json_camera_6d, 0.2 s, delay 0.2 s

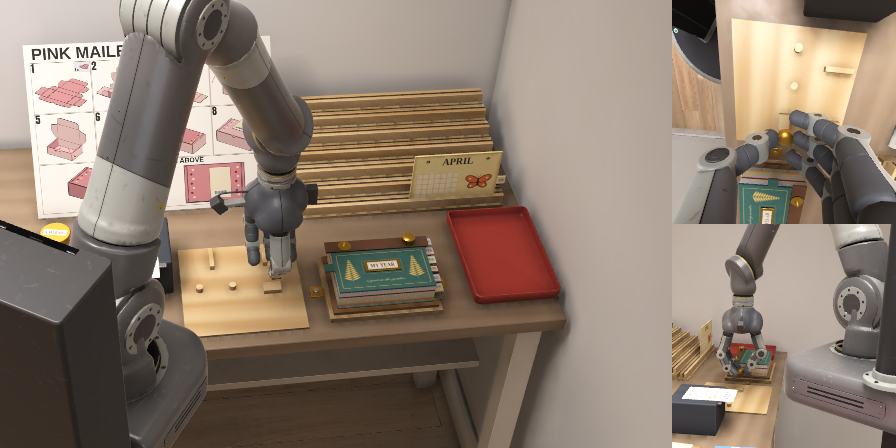R -101 59 1824, -6 73 68, -21 -68 71, 17, tips 0 -19 175, 30 15 177, 0 21 178, -30 14 177. Base. Camera 1363, 6 -73 -68
{"arm": {"position": [-0.101, 0.059, 1.824], "rotation": [-0.977, 0.098, -0.191, -0.207, -0.675, 0.708], "gripper": 0.017, "thumb": [0.000, -0.019, 0.175], "index": [0.030, 0.015, 0.177], "middle": [0.000, 0.021, 0.178], "ring": [-0.030, 0.014, 0.177]}, "base": [0.000, 0.000, 0.000]}

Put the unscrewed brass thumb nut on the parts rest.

{"arm": {"position": [-0.104, 0.088, 1.852], "rotation": [-0.983, 0.065, -0.169, -0.168, -0.676, 0.717], "gripper": 0.002, "thumb": [0.000, -0.014, 0.173], "index": [0.030, 0.016, 0.176], "middle": [0.000, 0.013, 0.176], "ring": [-0.030, 0.014, 0.177]}, "base": [0.000, 0.000, 0.000]}
